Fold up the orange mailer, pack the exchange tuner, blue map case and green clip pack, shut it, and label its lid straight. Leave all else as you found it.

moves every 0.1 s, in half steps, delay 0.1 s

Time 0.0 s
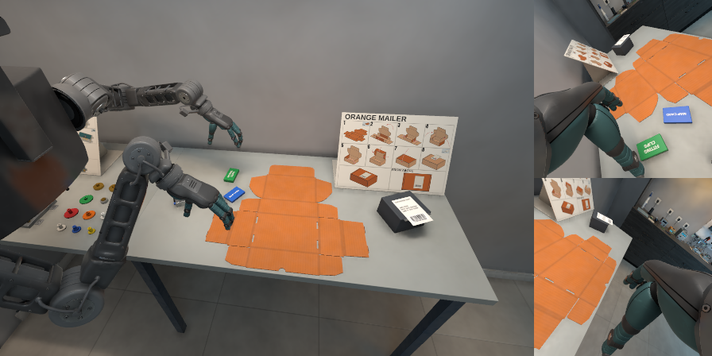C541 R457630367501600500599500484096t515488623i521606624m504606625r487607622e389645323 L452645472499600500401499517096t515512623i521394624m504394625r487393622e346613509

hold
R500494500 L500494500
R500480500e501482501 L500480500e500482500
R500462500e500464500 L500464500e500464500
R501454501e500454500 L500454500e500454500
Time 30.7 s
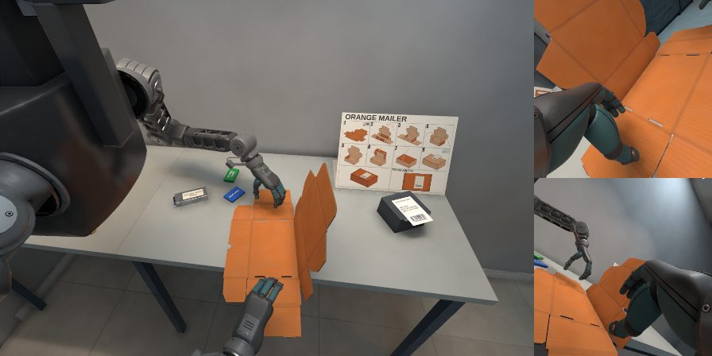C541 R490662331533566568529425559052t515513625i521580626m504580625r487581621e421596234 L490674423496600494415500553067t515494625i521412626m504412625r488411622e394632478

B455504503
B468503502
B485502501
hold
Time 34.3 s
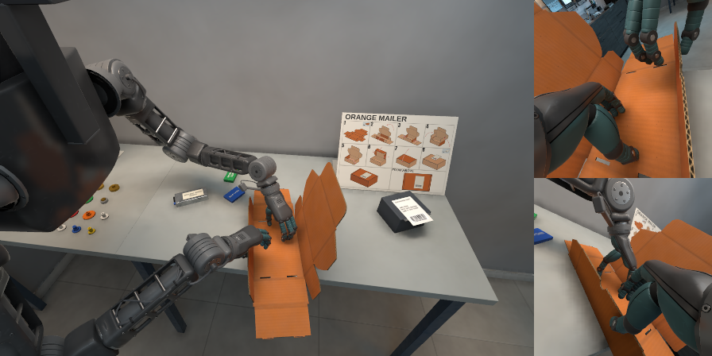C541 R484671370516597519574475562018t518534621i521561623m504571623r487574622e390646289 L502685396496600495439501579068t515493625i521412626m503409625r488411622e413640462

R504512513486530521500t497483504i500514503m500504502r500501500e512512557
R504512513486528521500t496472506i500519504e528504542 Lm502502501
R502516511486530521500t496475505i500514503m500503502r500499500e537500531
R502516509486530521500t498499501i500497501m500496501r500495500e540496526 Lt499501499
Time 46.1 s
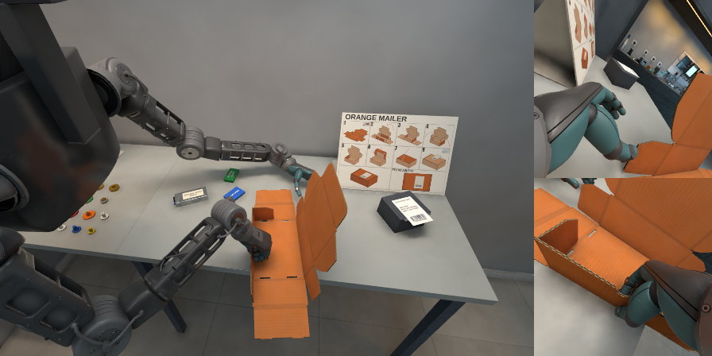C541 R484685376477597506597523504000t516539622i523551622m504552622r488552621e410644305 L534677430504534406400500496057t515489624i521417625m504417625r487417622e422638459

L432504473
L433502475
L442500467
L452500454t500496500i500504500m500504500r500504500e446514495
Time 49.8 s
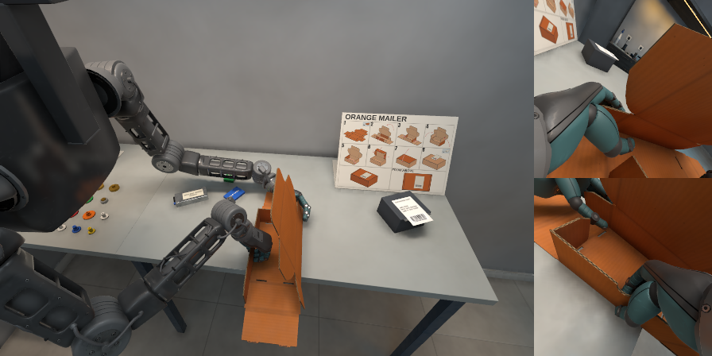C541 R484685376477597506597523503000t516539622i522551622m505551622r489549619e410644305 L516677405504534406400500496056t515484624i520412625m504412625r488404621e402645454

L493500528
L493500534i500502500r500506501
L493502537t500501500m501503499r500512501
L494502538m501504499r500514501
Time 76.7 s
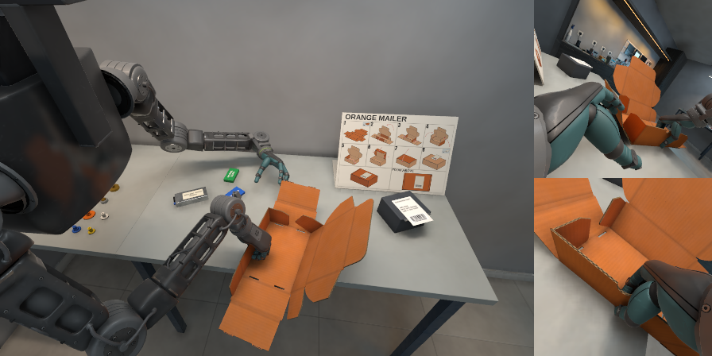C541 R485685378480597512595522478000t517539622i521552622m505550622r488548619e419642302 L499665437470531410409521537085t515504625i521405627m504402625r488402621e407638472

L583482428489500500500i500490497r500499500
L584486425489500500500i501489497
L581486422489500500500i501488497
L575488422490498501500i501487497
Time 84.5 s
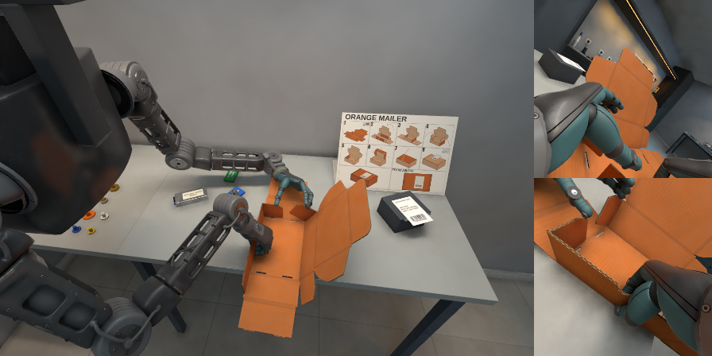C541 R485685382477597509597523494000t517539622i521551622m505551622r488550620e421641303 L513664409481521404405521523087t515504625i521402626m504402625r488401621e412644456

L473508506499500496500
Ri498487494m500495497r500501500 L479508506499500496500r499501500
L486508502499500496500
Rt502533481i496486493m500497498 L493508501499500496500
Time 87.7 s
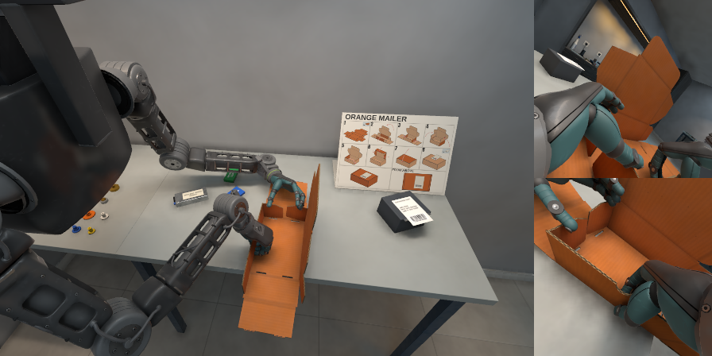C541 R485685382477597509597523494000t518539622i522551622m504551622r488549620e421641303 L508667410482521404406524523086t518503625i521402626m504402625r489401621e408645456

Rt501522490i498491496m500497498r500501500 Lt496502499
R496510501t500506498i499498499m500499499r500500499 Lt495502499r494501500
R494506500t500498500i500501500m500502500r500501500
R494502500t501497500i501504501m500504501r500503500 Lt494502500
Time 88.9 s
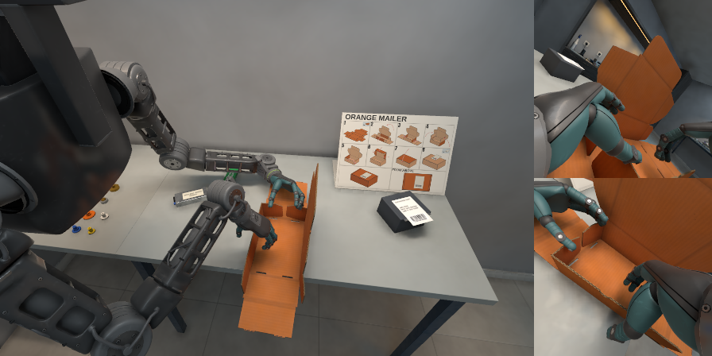C541 R482665378473595515596528494074t515505624i521596624m504593624r487588621e424639298 L507667410482521404406524523069t518491627i521409627m504406625r490401621e408645456

R496470452529506522500e486496447 Lt498502499i500499499m500499500
R495482453532506522500 Lt498507499i500496499m500497500
R495484453532508522500 Lt497509499i500495499
R495486453532508522500 Lt497508499i500496500
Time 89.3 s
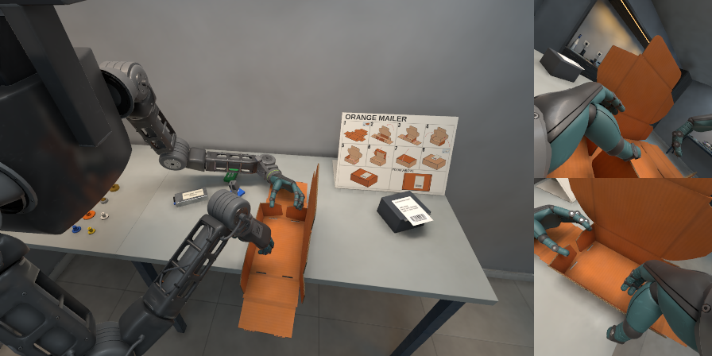C541 R481659369461584537590543498068t515505624i521588625m504588625r487588621e419639288 L508667410482521404406524523073t519494626i521407626m505404625r491401622e408645456

R495486453532508522500 Lt496507499i500497500m499499500
R495486453532508522500 Lt496506499
R495486453530508521500 Li500499500m500499500
R493486454530506521500 L497510500500500500500t495505499
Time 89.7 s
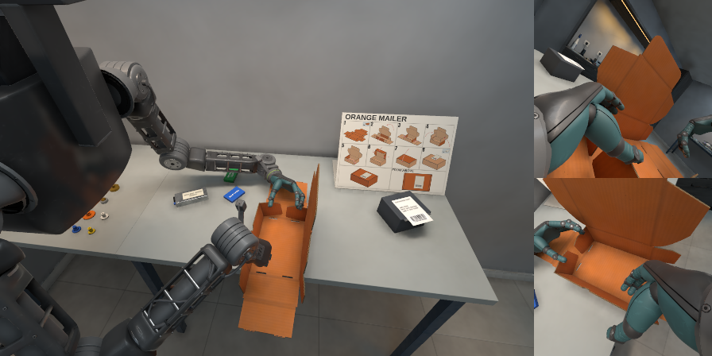C541 R480656361452569555583555504068t515505624i521588625m504588625r487588621e413640283 L508667410481521404406524523079t520498626i521404626m504404625r491401622e408645456

R490488454533508518500 Lm500499500
R486494456535510511500
R478498458534512504500
R473502462534512496500
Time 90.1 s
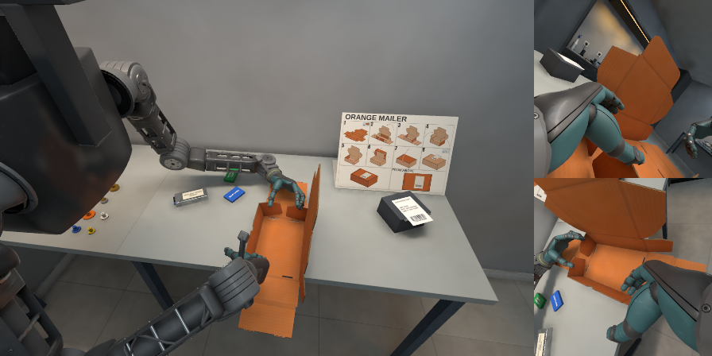C541 R477653351451546574578560514068t515505624i521588625m504588625r487588621e399642278 L508667410482521404406524523081t521500625i521403626m504403625r491401622e408645456

R470506468533514489500 Li500499500
R470510473530516483500
R468512478526516478500
R467514482525516477500
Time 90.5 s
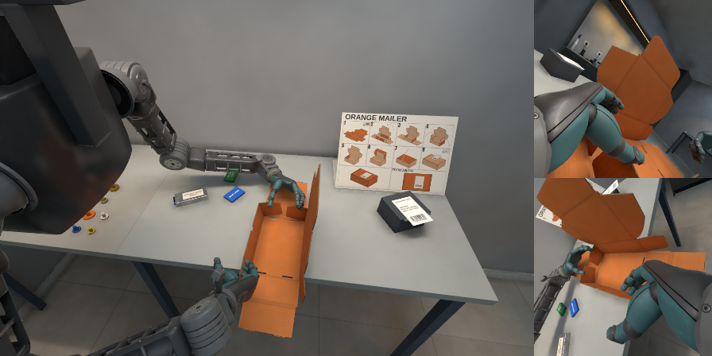C541 R471654346465534587587547517068t515505624i521588625m504588625r487588621e379642278 L508667410481521404406524523082t521500625i521402626m504403625r491401622e408645456

R467516482525516477500
R467520485524518475500
R468524489521520475500
R466532496514522474500
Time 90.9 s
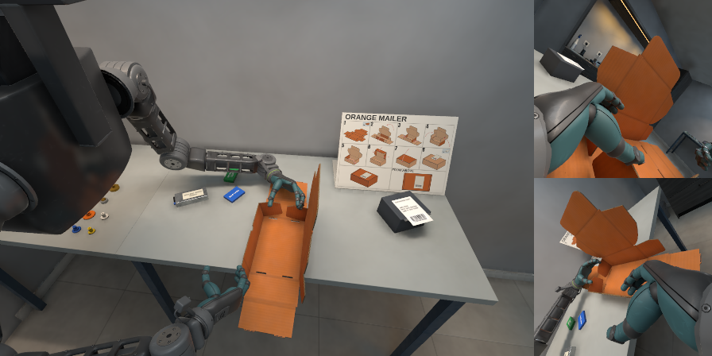C541 R465657343482523596595527512068t515505624i521588625m504588625r487588621e360641285 L508667410481521404406524523082t521500625i521402626m504403625r491401622e408645456

R469542504505524473500 Lt494504499
R471550516494526476500e430480557
R475554523485528478500e441476530 L496508498
R476554525481526479500e450474511
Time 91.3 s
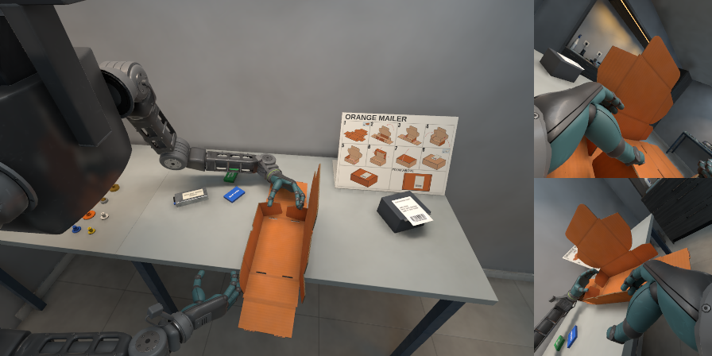C541 R461667346505527596599509493068t515505624i521588625m504588625r487588621e346636295 L508667410481521404406524523083t521501625i521402626m504403625r490401622e408645456

R479548522481522482500e461480517
R488528514488514490500e478488520
R494510505
R499502499500500500500 L497510497
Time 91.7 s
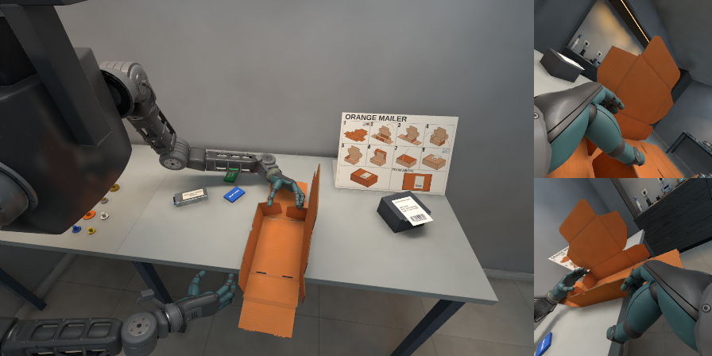C541 R458674349518535592598500481068t515505624i521588625m504588625r487588621e340633298 L508667410481521404406524523083t521501625i521402626m504403625r490401622e408645456

hold
hold
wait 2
R497498500
hold
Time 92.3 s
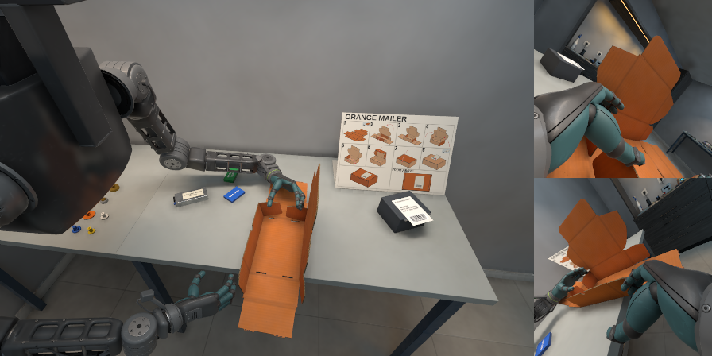C541 R459674348517535592598500481068t515505624i521588625m504588625r487588621e340634298 L508667410481521404406524523083t521501625i521402626m504403625r490401622e408645456

hold
R499500499
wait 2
R520500504e522510480
R546502506e548524466
R563498507e559532475
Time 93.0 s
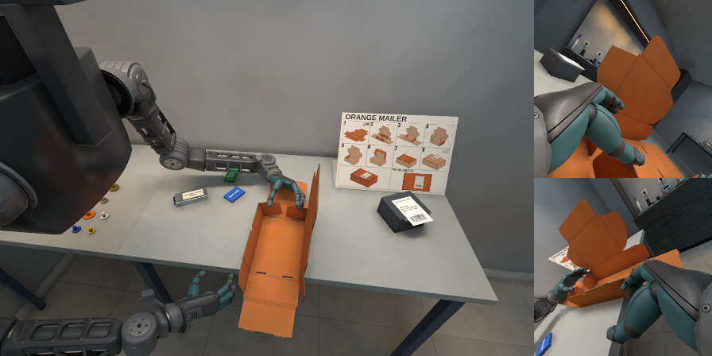C541 R461674349517534592598500482068t515505624i521588625m504588625r487588621e345636295 L508667410482521404406524523083t521501625i521402626m504403625r490401622e408645456

R563494507
R557492515
R553492525
R547494539
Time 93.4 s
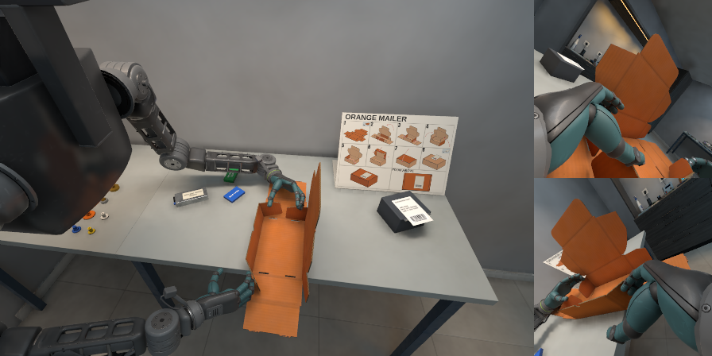C541 R474673351517534592598500482067t515505624i521586625m504588625r487588621e356642295 L508667410482521404406524523083t521501625i521402626m504403625r490401622e408645456

R536496548e544516509
R519498556i500503500e532510503
R502502558e521506499
R484504559e505502506
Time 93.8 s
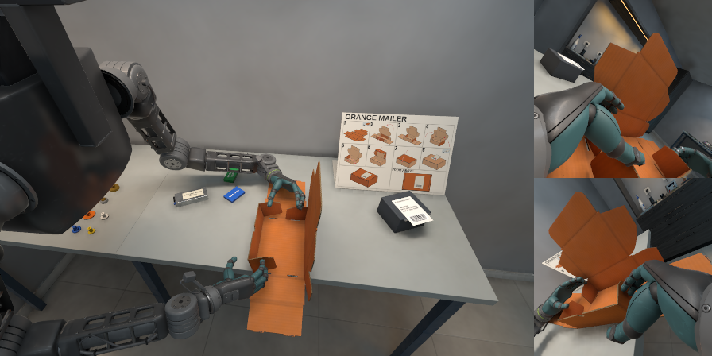C541 R481672361517534592598500481068t515505624i521589625m504588625r487588621e363644296 L508667410482521404406524523083t521501625i521402626m504403625r490401622e408645456

R468506554e493498498
R462508541e486496497
R464508528i500499500e483494499
R477504516e486496502
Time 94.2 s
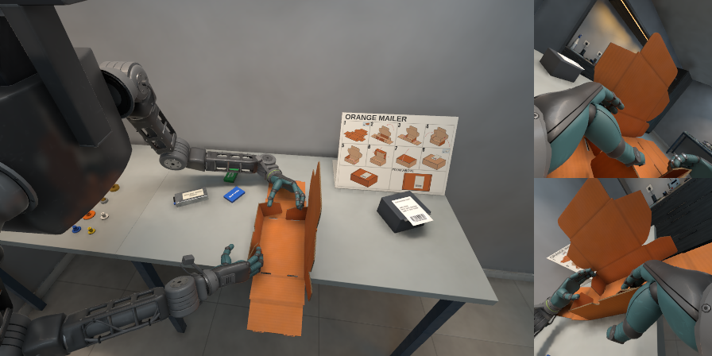C541 R476673371518534592598500481069t515505624i521589625m504589625r487590621e360644296 L508667410481521404406524523084t521501625i521402626m504403625r490401622e408645456

R487502507r500499501e494498503
R496502501
R499502499m500499501r500498501
R513500488
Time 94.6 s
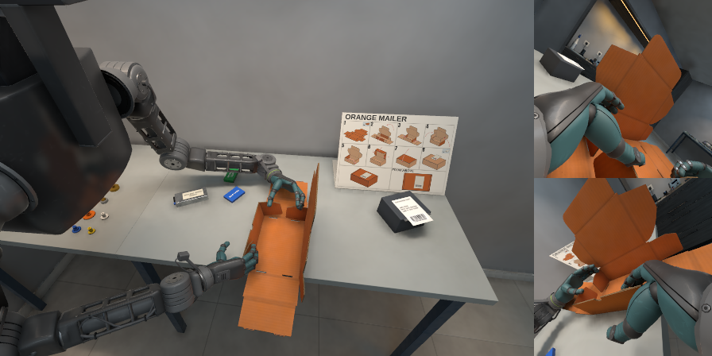C541 R473673373518534592598500481068t515505624i521589625m504589625r487590622e360643297 L508667410481521404406524523084t521502625i521402626m504403625r490401622e408645456

R532496473
R540492458r501498500
R533492445t500503500i500497500m500497499r500498499e527500461
R518498431t500506500m500499499e518490445
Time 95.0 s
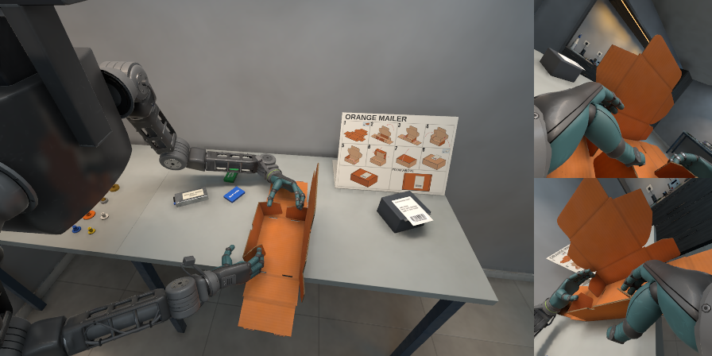C541 R480672366517534592598500482068t515506624i521589625m504588626r488588622e365644291 L508667410481521404406524523084t521502625i521402626m504403625r490401622e408645456

R509502421t500515499i500492500m500496499e511482432
R516508411t499500500i500499500m500499500e518480431
R533514406t500496500e528486444
R546518406e534494466
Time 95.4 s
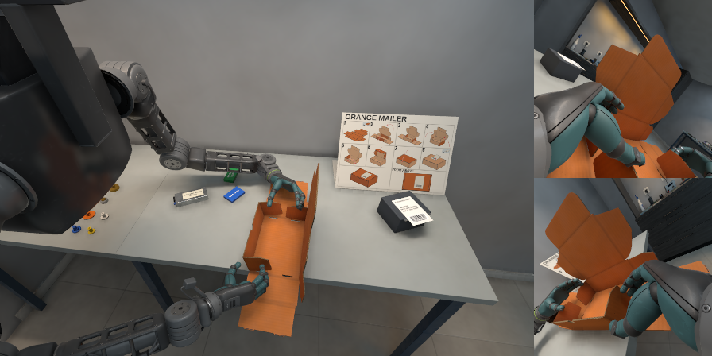C541 R483673349517534592598500482056t515513624i521584625m504585625r487586621e369640278 L508667410481521404406524523084t521501625i521402626m504403625r490401622e408645456

R547518407
R534514433
R515506469
hold
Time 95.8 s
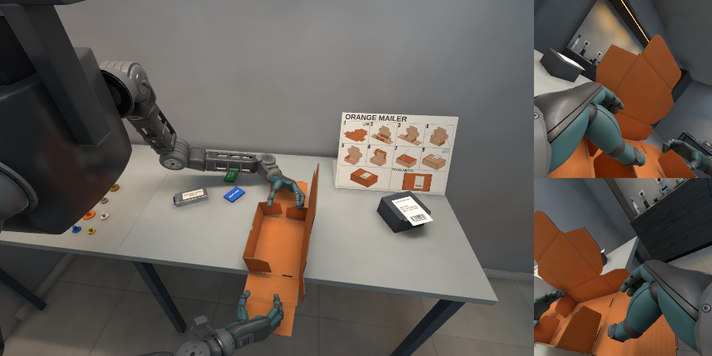C541 R491676334517534592598500482062t515508624i521585625m504585625r487586621e373640275 L508667410482521404406524523084t521502625i521402626m504403625r490401622e408645456

hold
hold
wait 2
R497502500
hold
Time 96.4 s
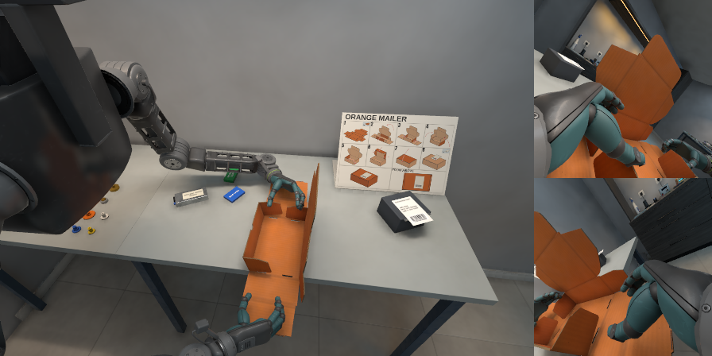C541 R491676333517534592598500482062t515508624i521585625m504585625r487586621e373640275 L508667410481521404406524523084t521501625i521402626m504403625r490401622e408645456

hold
R544502492
R591504484
R615500480
R613502480
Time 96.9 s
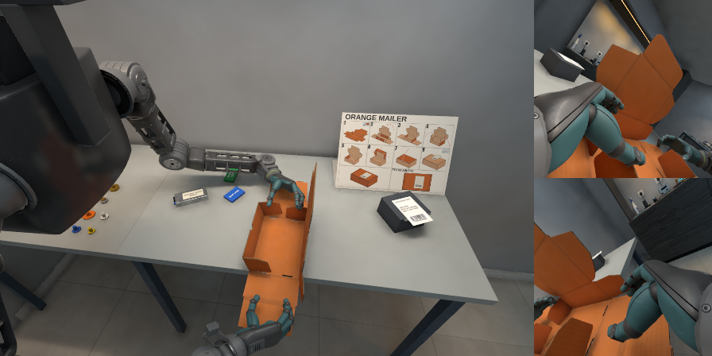C541 R504677331517534592598500482062t515508624i521585625m504585625r487586621e387643278 L508667410481521404406524523084t521501625i521402626m504403625r490401622e408645456

R607504480
R607502486t500499500i500501500m500501500r500501500
R592504511500502503500
R565506538501502507500
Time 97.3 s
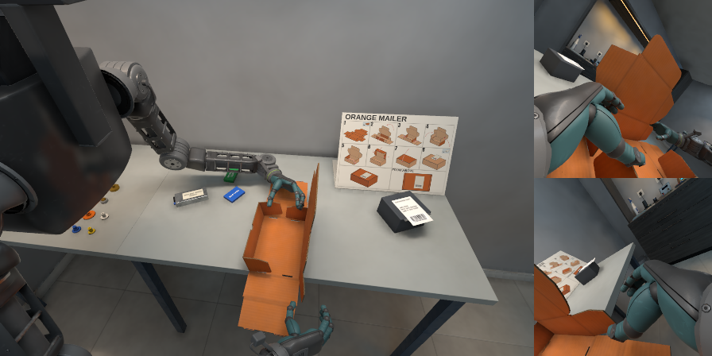C541 R526677328517534593598500482063t515508624i521586625m504586625r487587621e409642284 L508667410482521404406524523084t521502625i521402626m504403625r490401622e408645456

R518508552500502508500
R477506546500502508500e483504494
R445504529e454508480
R436498516e442508475
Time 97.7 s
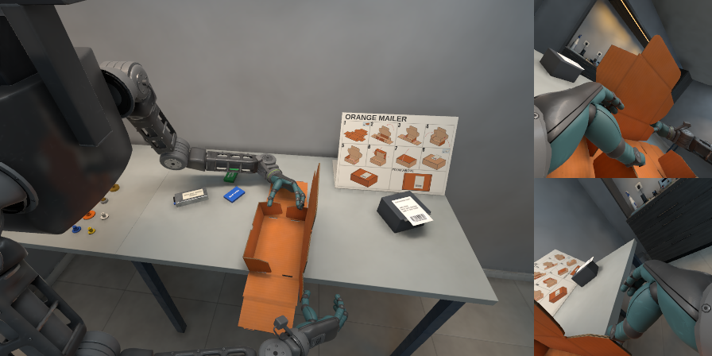C541 R529678337516534593598506481063t515508624i521586625m504586625r487587621e409642284 L508667410481521404406524523084t521502625i521402626m504403625r490401622e408645456

R437496520
R444498533
R456498549
R469500558t500501500i500499500r500497500
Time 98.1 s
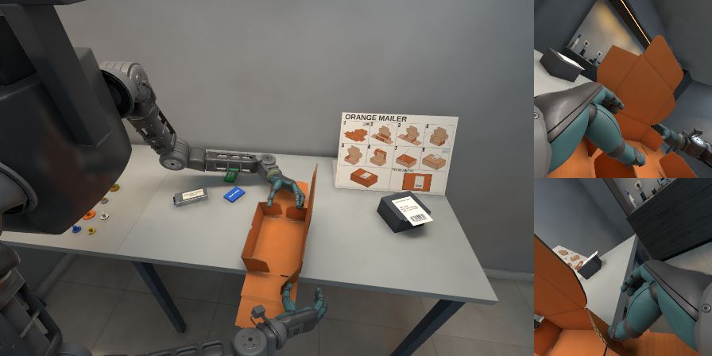C541 R518677342516534593598506481062t515509624i521586625m504586625r487587621e400643282 L508667410481521404406524523084t521502625i521402626m504403625r490401622e408645456

R485498560t500500501i500498500m500498500
R496500558t500505500i500494500m500494500r500494500
R502500550t500505500m500490500r500495500
R507500537i500495500m500495500r500495500
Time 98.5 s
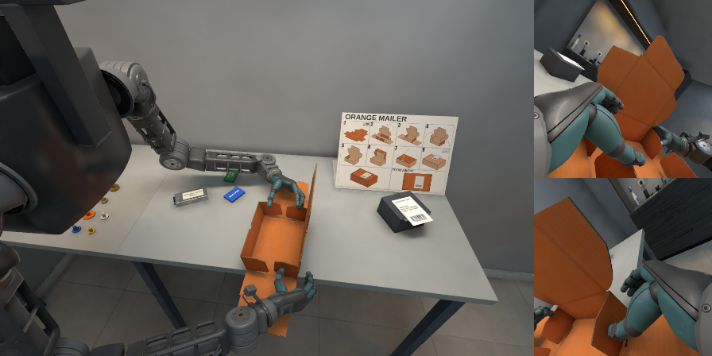C541 R514677354516534593598506481058t514510624i521584625m504584625r487584621e399644285 L508667410481521404406524523084t521502625i521402626m504403625r490401622e408645456

R503500524t501504500i500495500m500495500r500495500
R504500516t501499500i500499500m500501500r500494500
R502502511t501506500i500497500m500498500r500495500
R502500511
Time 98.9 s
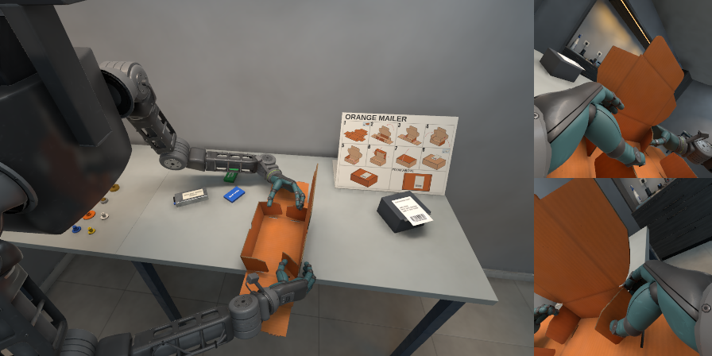C541 R515677360516534593598506481047t515516624i521578625m504577625r487577621e400645289 L508667410481521404406524523084t521502625i521402626m504403625r490401622e408645456

R502500511t501507500i500497500m500497500r500497500
R501500510t501506500i500496500m500496500r500496500
R502502509i500496500m500496500r500496500
R501502507t500505499i500496499m500496499r500496500
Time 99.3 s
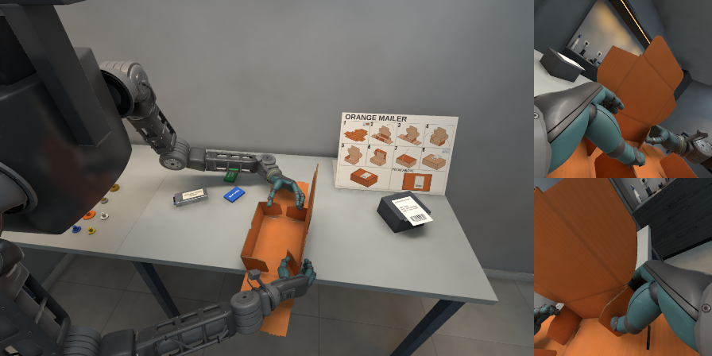C541 R516677362516534593598506481038t515521624i521575625m504574625r487572621e401645290 L508667410481521404406524523084t521502625i521402626m504403625r490401622e408645456

R501502507t500505499i500496500m500496500r500496500
R501502507m500497500
R504500507t500503500i500497500m500498500r500497500
R504500507t500503500i500497500m500497500r500497500
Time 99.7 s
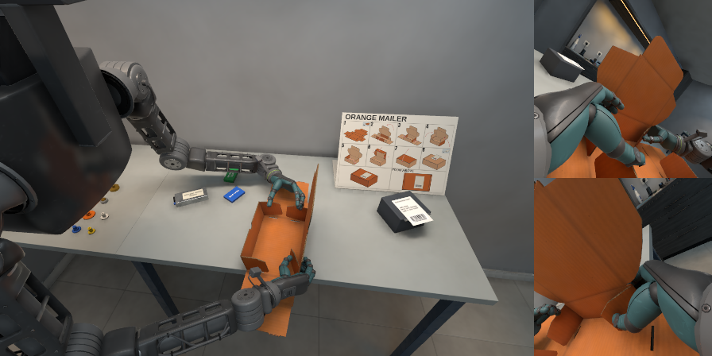C541 R517677364516534593598506481028t515527623i521570625m504569625r487567621e402645292 L508667410481521404406524523084t521502625i521402626m504403625r490401622e408645456

R504500507t501505499i500496499
R505500506t501506499i500496499m500497500r500498500
R507500505t501507498i500496499m500497499r500498500
R507500505t501507499i500496500m500497500r500498500
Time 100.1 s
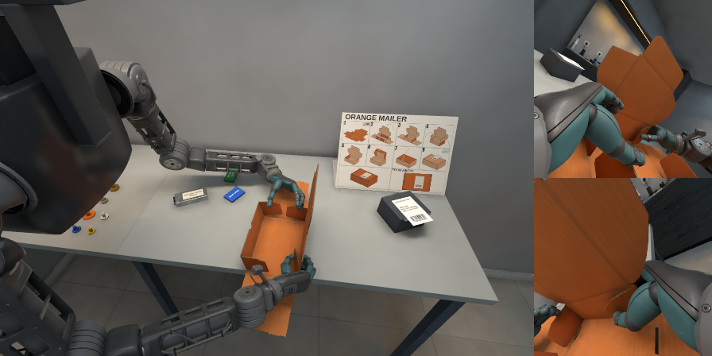C541 R518677365516534593598506481021t515530623i521566624m504566625r487564621e403645293 L508667410481521404406524523084t521502625i521402626m504403625r490401622e408645456

R506502503t501507499i500496500m500497500r500498500
R504502502t501507499i500496500m500497500r500498500
Rt501508498i500495499m500496499r500497500
Rt500509498i500495499m500495499r500496500
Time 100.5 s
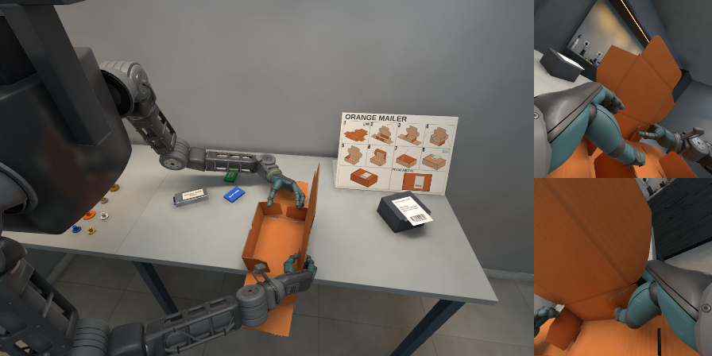C541 R519677366516534593598506481009t516537622i521560624m504562624r487562621e405645293 L508667410482521404406524523084t521502625i521402626m504403625r490400622e408645456

Rt500509497i500494498m500495499
Rt500507498i500496499m500497500
R499500496t500502499i500499500m500500499r500500499
R495500491t500499500i500502500m500502500r500502500
R492500488t500497500i500504500m500505500r500504500
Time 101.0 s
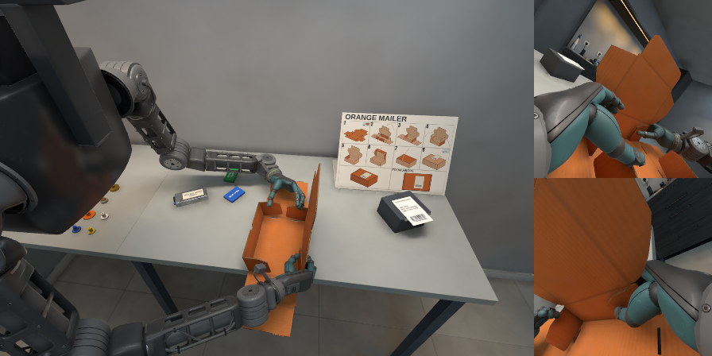C541 R520677366516534593598506481007t516538622i521560624m504560624r487560622e405645293 L508667410482521404406524523084t521502625i521402626m504403625r490400622e408645456

R489500485t500495500i500505500m500506500r500506500
R488502484t500479501i500518500m500517500r500517500
R491502484t500468501i500522501m500521501r500522500
R492500486t499467500m500518501
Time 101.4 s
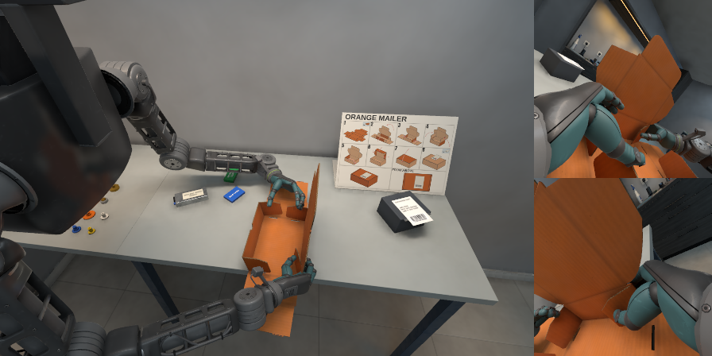C541 R518677363516534593598506481034t516524624i521572625m504573624r487572622e402645291 L508667410481521404406524523084t521502625i521402626m504403625r490400622e408645456

R491498487t499483499i500509500r500510500
R488500481t499499500i500503500
R490502474t500507501
R491500467
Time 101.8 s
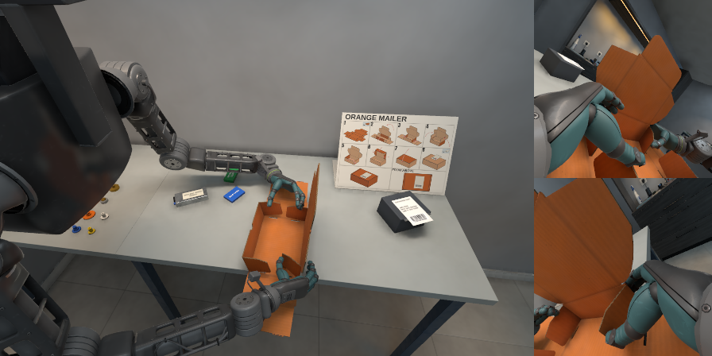C541 R516677359516534593598506481069t515502624i521586625m504586625r487586622e400645288 L508667410481521404406524523084t521502625i521402626m504403625r490400622e408645456

R491500464
R490502463
R490502466t500499500i500502500m500502500r500502500
R489498461499500499500
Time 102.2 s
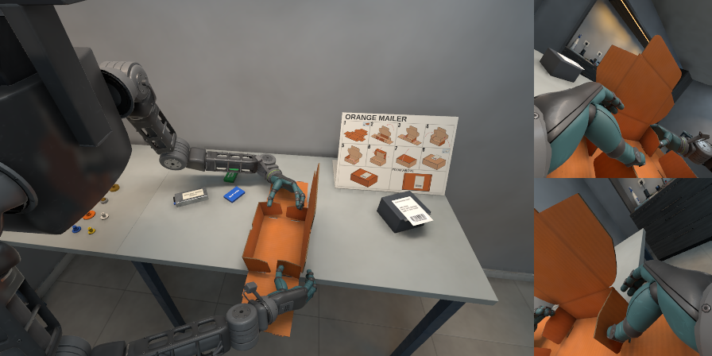C541 R514677352516534593598506481065t515507625i521586625m504586625r487587622e398644284 L508667410481521404406524523084t521502625i521402626m504403625r490400622e408645456

R485496454499500496500
R472496431499500493500
R461494416499500490500
R471494439
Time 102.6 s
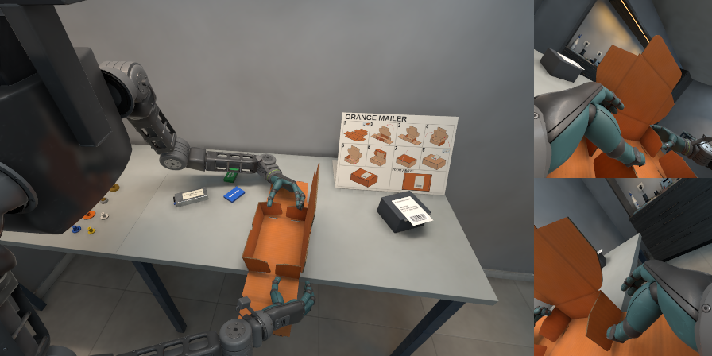C541 R510676340517534592598502481067t515506624i521588625m504588625r487588622e390643278 L508667410481521404406524523084t521502625i521402626m504403625r490401622e408645456

R488498478
R500500500
hold
hold
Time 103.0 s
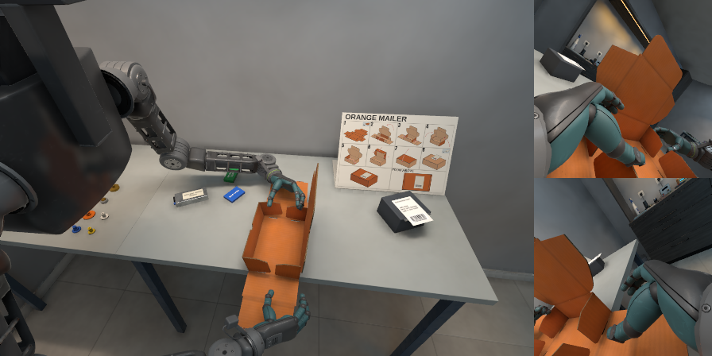C541 R507676335518534592598500481067t515506624i521588625m504588625r487588622e388642277 L508667410481521404406524523084t521502625i521402626m504403625r490401622e408645456

R466506475513504496500 L497510497501500499500t494495500i500505500m500505500r497506500
R431512449527508494500 L499510499503500497500t495481500i500513500m500509500
R409520434534512493500 L496510498502500496500t496466497i499521500m500512499
R413516433534512490500 L499510499502500496500t498460493i499523499m500513499
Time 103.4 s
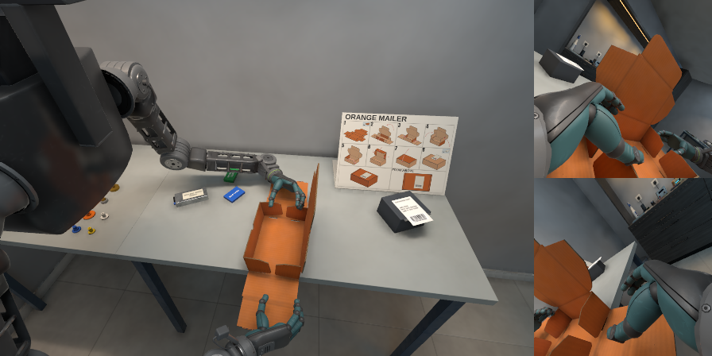C541 R498677328522522595597500477067t515506624i521588625m504588625r487588622e375644284 L508667410482522404406525524065t519490625i521412626m504409625r490405621e408645456

R418516435534512490500 L506506497502500496500t498478496i500513499m500507500
R423522438531512493500 L506506497503500497500t498502501i500499500m500500501
R438548454526508495500 Lt497524504i501493500m500503501r498512500
R460572477517506495500 Lt498534503i500482500m500492500r498505500
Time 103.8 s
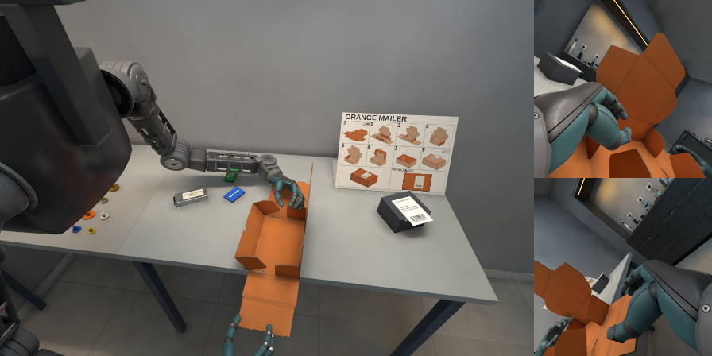C541 R483679317531501595595500469067t515506624i521588625m504588625r487588622e365644292 L509668410482524405407528524026t517463621i521427625m504418625r490406621e409645456

R485576511 L501504499t499527501i500484500m500490500r497503500
R501564540503500500500 Lt499520499r497500500
R509536563 Lt497514499r497499500
R513510573e507506529 Lt496511498r496499501
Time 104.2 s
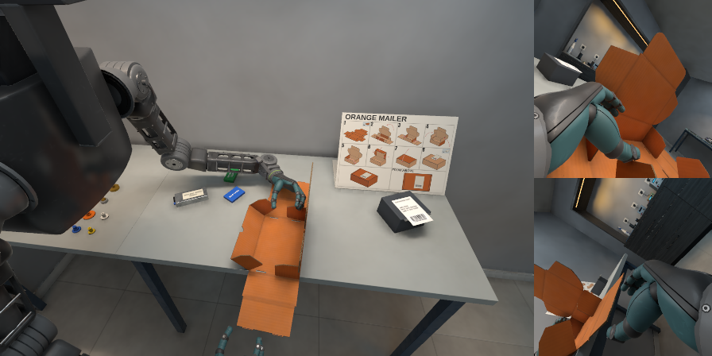C541 R479694317533493594594500467067t515506624i521588625m504588625r487588622e371647300 L509667410482524405407529524070t518494625i521409626m504409625r489410621e409645456

R507500551 Lt495510498r496498501
R501500518 Lt494508498
Lt493507498
Lt492507499
